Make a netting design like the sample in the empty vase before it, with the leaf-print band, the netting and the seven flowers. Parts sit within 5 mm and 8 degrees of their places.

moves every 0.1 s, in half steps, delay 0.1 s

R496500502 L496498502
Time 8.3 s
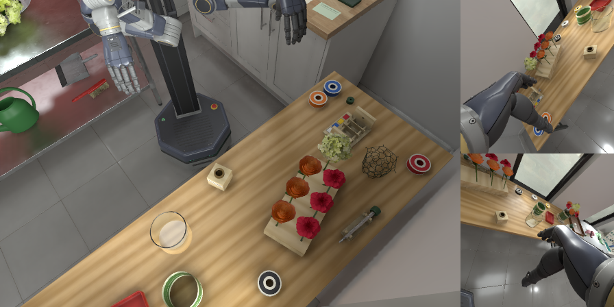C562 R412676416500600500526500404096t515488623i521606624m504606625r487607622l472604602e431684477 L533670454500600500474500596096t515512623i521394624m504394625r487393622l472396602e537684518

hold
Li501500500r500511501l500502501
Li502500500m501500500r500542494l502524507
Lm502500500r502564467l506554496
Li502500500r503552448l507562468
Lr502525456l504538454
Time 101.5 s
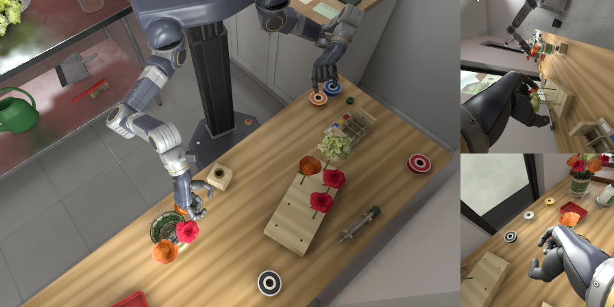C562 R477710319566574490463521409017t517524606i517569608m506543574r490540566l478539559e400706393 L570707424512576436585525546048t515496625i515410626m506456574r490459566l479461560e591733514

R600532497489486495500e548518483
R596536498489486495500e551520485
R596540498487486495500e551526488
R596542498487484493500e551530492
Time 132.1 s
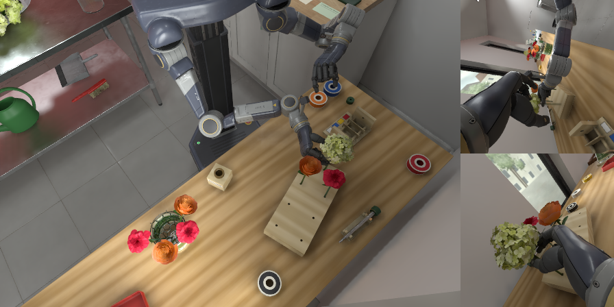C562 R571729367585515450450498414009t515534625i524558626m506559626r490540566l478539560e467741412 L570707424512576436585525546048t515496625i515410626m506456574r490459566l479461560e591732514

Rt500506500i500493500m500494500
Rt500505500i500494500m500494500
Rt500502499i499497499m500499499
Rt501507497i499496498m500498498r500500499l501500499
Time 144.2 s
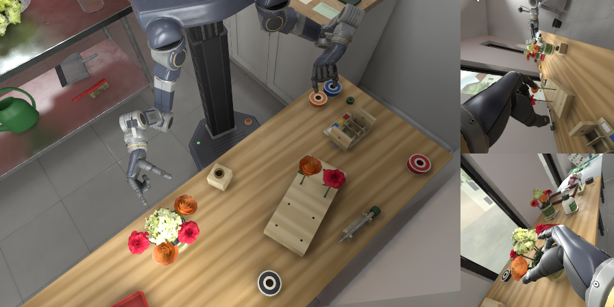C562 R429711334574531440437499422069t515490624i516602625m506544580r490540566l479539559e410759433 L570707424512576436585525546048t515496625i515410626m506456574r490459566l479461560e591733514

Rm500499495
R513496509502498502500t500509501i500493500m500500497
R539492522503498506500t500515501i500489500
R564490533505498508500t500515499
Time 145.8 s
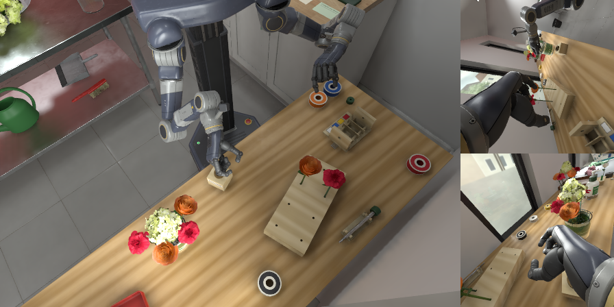C562 R496722354567560456447498416019t517523607i517570608m506544575r490540566l479539559e430752413 L570707424512576436585525546048t515496625i515410626m506456574r490459566l479461560e591733514

R598534514505496506500t500501500i500500499m500500499r499500500l501500500e552482478
R600534513505496506500t500501500i500498499e554480480
R600536513i499501500m500500501r500500501l500500501e559480484
R594532512502498504500i500501501e557480490
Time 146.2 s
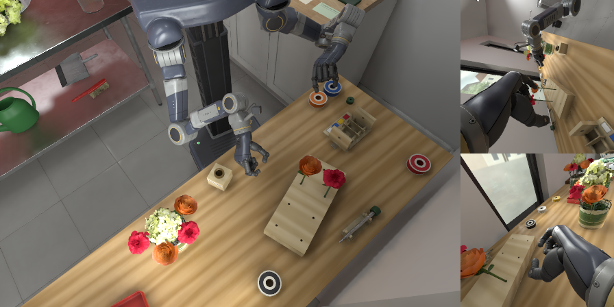C562 R519730357565564460449499414017t517524606i517568607m506544574r490540566l479539559e442748409 L570707424512576436585525546048t515496625i515410626m506456574r490459566l479461560e591733514

R582528511e553480492
R563520509
R541516508502500500500
R519506504
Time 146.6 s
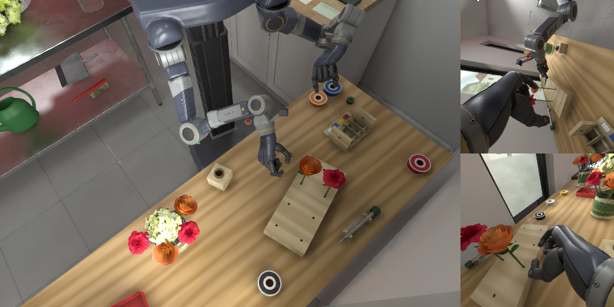C562 R537736359564566461449499414018t517524606i517569608m506544574r490540566l478539560e451745408 L571708424512576436585525546048t515496625i515410626m506456574r490459566l479461560e591733514

R504502502500498500500
hold
hold
hold
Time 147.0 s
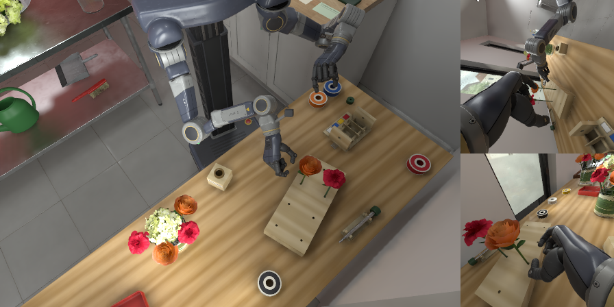C562 R538737359564566462450499414018t517524606i517569608m506544574r490540566l478539560e452745408 L570707424512576436585525546048t515496625i515410626m506456574r490459566l479461560e591733514

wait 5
R496498500
hold
hold
hold
Rt501500502i500501502
Rt501495509i500508510m499501511
Rt501483517i501522517m498510532
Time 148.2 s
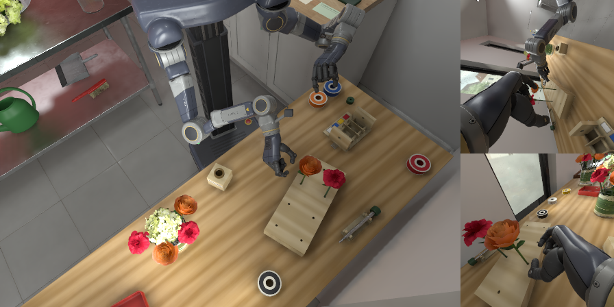C562 R537737359564566462450499414023t517521612i517575615m506543581r490540566l478539560e452745408 L570707424512576436585525546048t515496625i515410626m506456574r490459566l479461560e591733514

Rt500474516i504531514m499539547
Rt497470508i506526506m501559538
Rt499481501i506513499m502552518
Rt498491499m502525504
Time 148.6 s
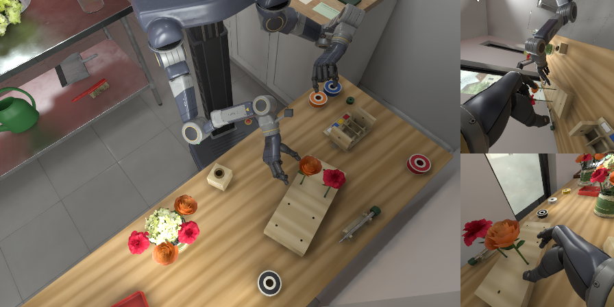C562 R537737359564566462450499414096t516491624i523605625m506601626r490540566l478539560e452745408 L570707424512576436585525546048t515496625i515410626m506456574r490459566l479461560e591733514

Rt499496499m500510500
Ri500501500m500504500
Rm500503499
hold
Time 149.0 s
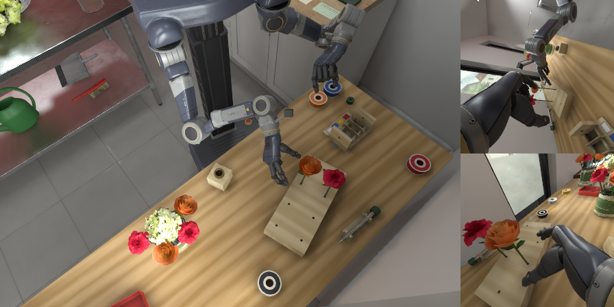C562 R537737359564566462450499414096t515488623i524606624m506606626r490540566l478539560e452745408 L570707424512576436585525546048t515496625i515410626m506456574r490459566l479461560e591733514

R486498501498504498500t500508501i500488501m500492499
R466496502493510495500t500511501m500488500
R439494498491516491500t500512501i500487500m500488500
R413492497489518487500t500512500i500489500m500487500e448534524
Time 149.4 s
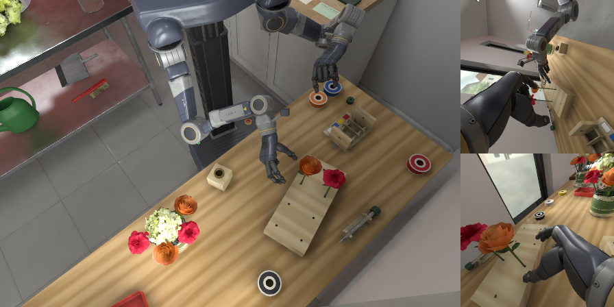C562 R531736359564562455444498417081t515499624i523593625m506595625r490540566l478539560e448748410 L571708424512576436585525546048t515496625i515410626m506456574r490459566l479461560e591733514

R399490497487518487500t500512500i500488500m500488500e437536531
R395490493489518489500t500512500i500488500m500488500
R394492491491516491500t500512500i500488500m500488500
R396492491491516491500t500511500i500488500m500488500
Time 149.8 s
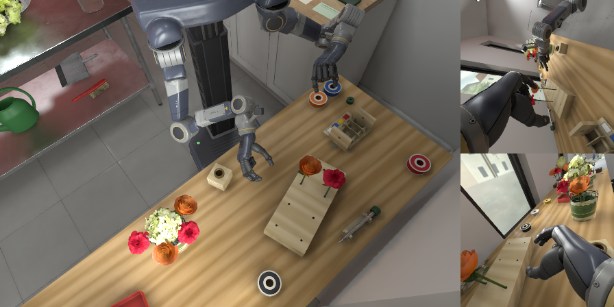C562 R505734356562551440432496427048t515514625i523576625m506579625r490540566l478539560e434757419 L570707424512576436585525546048t515496625i515410626m506456574r490459566l479461560e591733514

R396492491491514493500t500510500i500495500m500489500e450532560
R396492489491514493500t500508500i500495500m500495500e455528565
R396492485491514493500t500503500m500496500e465526572
R396492485491512493500t500499500i500499500m500499500e478524575
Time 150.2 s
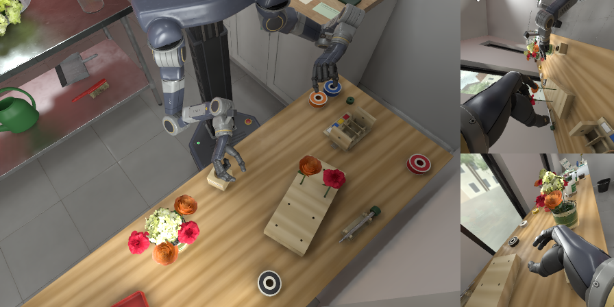C562 R485732354558545432426496433033t515523625i523570625m506571625r490540566l478539560e425763434 L570707424512576436585525546048t515496625i515410626m506456574r490459566l479461560e591733514

R398494483493510493500t500503499i500498499m500496499r500500499l500500499e488520574
R399494479493512493500t500502500i500499500m500499500r499500500l501500500
R399492475493512493500t500504500i500498500m500499500r500500499
R400492470493510495500t501507499i500496500m500498500r500501498l500501498
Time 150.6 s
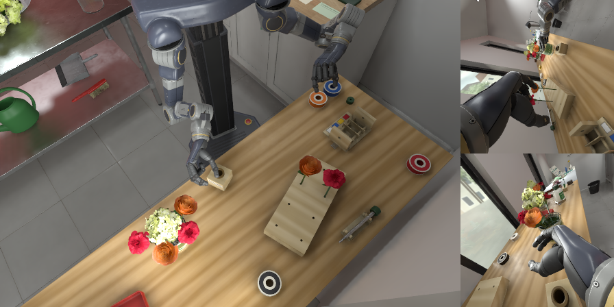C562 R463730348555538425420497440029t515525624i523569625m506569625r490540566l479539559e424767449 L570707424512576436585525546048t515496625i515410626m506456574r490459566l479461560e591733514

R402492466493510495500t500499500i501500500m500501500r500500501l500500501
R403490460493510495500t500498500i500501500r500500501l500500501
R407486454493510495500e474494479
R412482447495510494500i500501500e462488464
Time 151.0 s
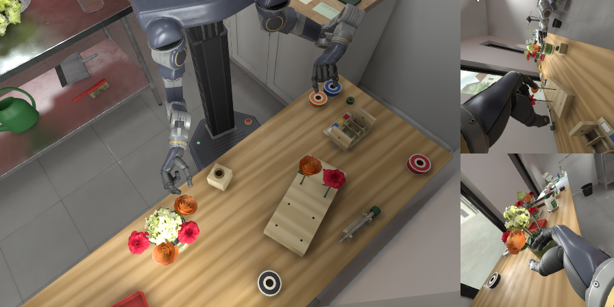C562 R442728339551532420416497446029t515525624i524569625m506569625r490540566l479539560e421767449 L570707424512576436585525546048t515496625i515410626m506456574r490459566l479461560e591733514

R422480444495508494500e459484454
R436478445496506496500e459482452
R453478455498506496500
R471482469498504498500
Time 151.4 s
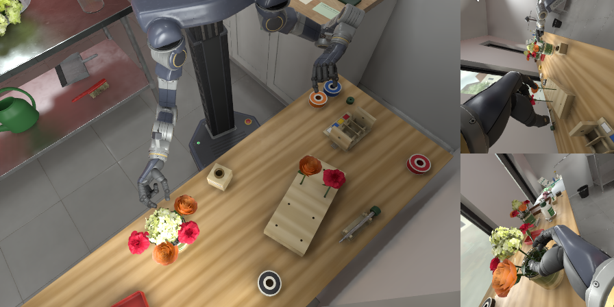C562 R427723327548528417413499450030t515525624i524569625m506569625r490540566l479539560e413763439 L570707424512576436585525546048t515496625i515410626m506456574r490459566l479461560e591733514

R484490484
R493496495
hold
hold
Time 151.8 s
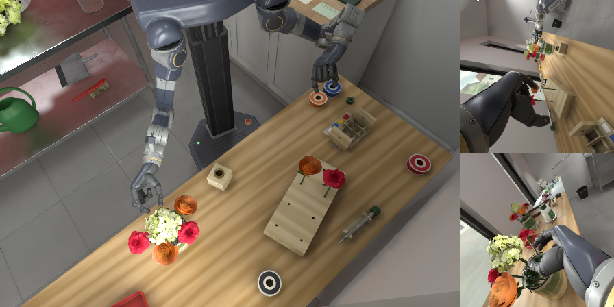C562 R426722324547528416413498451030t515525624i524569625m506569625r490540566l479539560e411761437 L570707424512576436585525546048t515496625i515410626m506456574r490459566l479461560e591733514

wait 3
R498498502
hold
hold
R510504483t500501500
R520510464t500506499i500497499m500498499r500500499l500500499
R526512457498500500500t500501500i499500500m500499500r500500499
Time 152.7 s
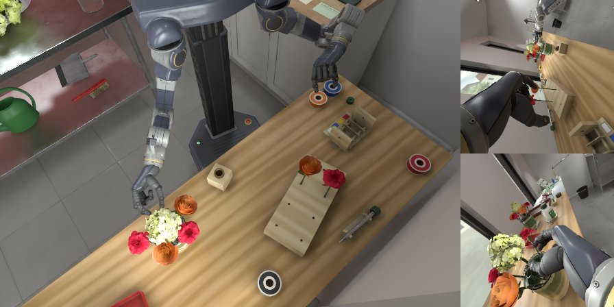C562 R429723319547528416413498450026t515527624i524568625m506569625r490540566l479539560e411761434 L570707424512576436585525546048t515496625i515410626m506456574r490459566l479461560e591733514

R526512457t500505499i499498500m500498500
R522510461t501508498i499496499m500496499r500500497l501500497
R517508470t500499500i500501500m500501500r500500501l500500501e497488474
R514506476t500502500i500499500m500499500r499500500l501500500e496488480
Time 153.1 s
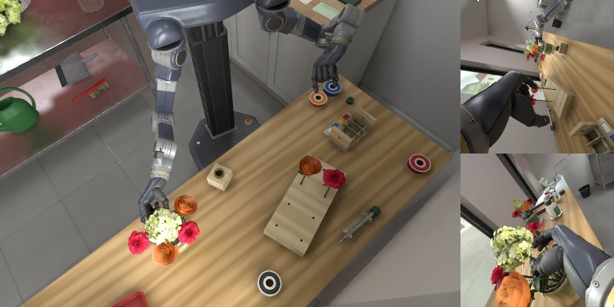C562 R433726311547527416413498450019t516532623i523565624m506566624r490540564l479539558e412758428 L570707424512576436585525546048t515496625i515410626m506456574r490459566l479461560e591733514

R510506483t499496502i501500501m500500501r500500502l500500502
R505502491t500500501i501500500m500499500
Rt500497501i501499501m500499501
hold
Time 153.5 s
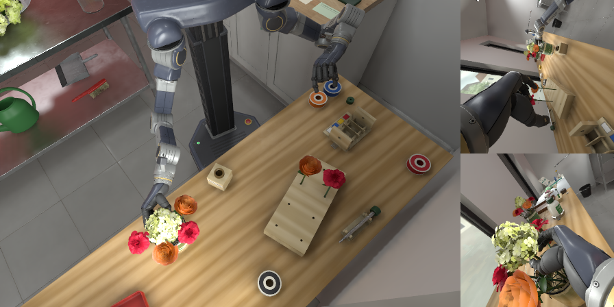C562 R435726308547527416413498451023t515529624i524566626m506566625r490540566l479539560e412757426 L570707424512576436585525546048t515496625i515410626m506456574r490459566l479461560e591733514

Ri500499500
hold
hold
R500500502
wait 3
Rt500505500i500496500m500494500
hold
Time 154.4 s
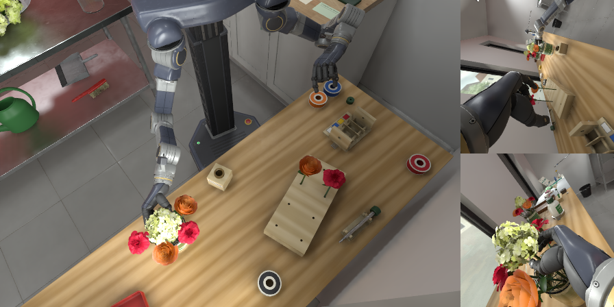C562 R435727309547527416413498451022t515528625i524565625m506565626r490540566l479539560e412757426 L570707424512576436585525546048t515496625i515410626m506456574r490459566l479461560e591733514

Rt500505500i500496500m500494499
Rt500505500i500495500m500494499
Rt500505500m500494500
Rt500505500i500495500
